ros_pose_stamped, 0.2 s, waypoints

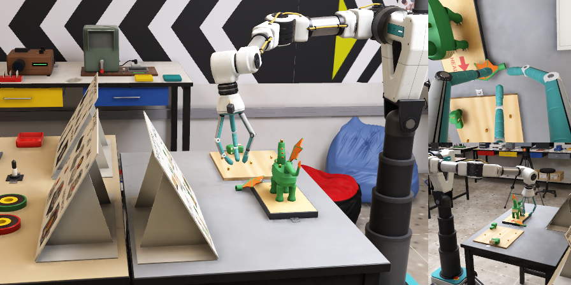R 602 156 102, -15 12 -98, 76 -63 -19, 32, tips 0 -22 199, 19 11 200, -20 11 200. Base. Camera 993 1937 709, -17 -94 -29, -99 17 3
pose: {position: {x: 0.6022, y: 0.1558, z: 0.1019}, orientation: {x: -0.901, y: -0.424, z: 0.041, w: 0.086}}
gripper: {position: 0.0319}
thumb: {thumb_x: 0.0000, thumb_y: -0.0221, thumb_z: 0.1993}
index: {index_x: 0.0193, index_y: 0.0112, index_z: 0.1996}
middle: {middle_x: -0.0197, middle_y: 0.0111, middle_z: 0.1999}
base: {forward: 0.0000, left: 0.0000, turn_left: 0.000}

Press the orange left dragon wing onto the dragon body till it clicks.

pose: {position: {x: 0.5488, y: 0.1471, z: 0.1198}, orientation: {x: -0.789, y: -0.602, z: -0.123, w: 0.007}}
gripper: {position: 0.0322}
thumb: {thumb_x: 0.0000, thumb_y: -0.0222, thumb_z: 0.1993}
index: {index_x: 0.0196, index_y: 0.0116, index_z: 0.1996}
middle: {middle_x: -0.0197, middle_y: 0.0112, middle_z: 0.1998}
base: {forward: 0.0000, left: -0.0003, turn_left: 0.000}
